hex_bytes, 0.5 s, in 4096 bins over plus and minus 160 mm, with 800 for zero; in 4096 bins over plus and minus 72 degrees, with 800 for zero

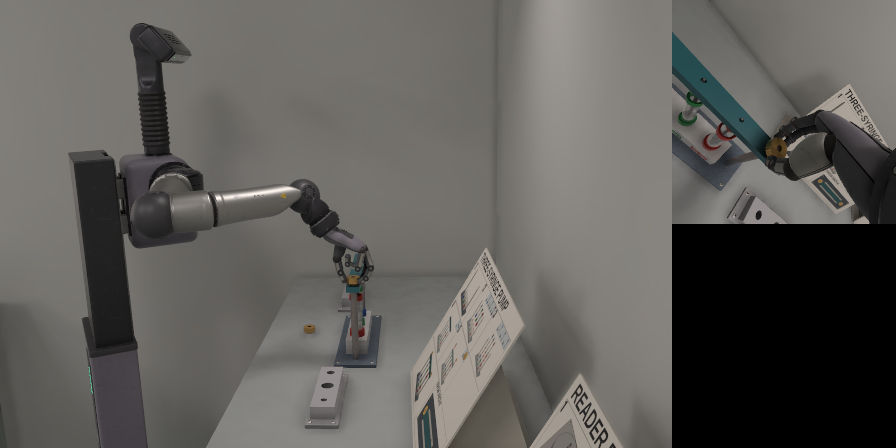R 17 415 1374, -2 100 0, 99 2 -10, 21, tips 12 23 104, 20 57 105, 5 57 105, -8 34 49. Base. Camera 604, -1 21 98, 100 4 0

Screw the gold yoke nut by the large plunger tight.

8018027F57FA803DAEE8F7DF77E82580A8558137FA83981080080D7F7800800800
